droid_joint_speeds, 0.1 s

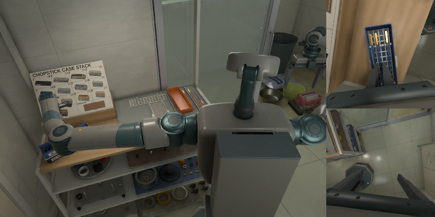R joints 133 65 -112 117 -67 98 -130, 469 -377 278, 0 0 -100, 0 -100 0, 128. L joints 101 101 -99 69 -92 91 -78, 293 872 73, 0 0 -100, -71 -70 0, 13. Torso joints 651. Base. Camera -570 186 951, 78 11 -61, 8 -99 -7

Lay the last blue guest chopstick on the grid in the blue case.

[0.00, 0.00, 0.00, 0.00, 0.00, 0.00, 0.00, 0.00, 0.00, 0.06, 0.18, 0.34, -0.14, 0.17, 0.36, 0.90, 0.000, 0.000, 0.000, 0.00]
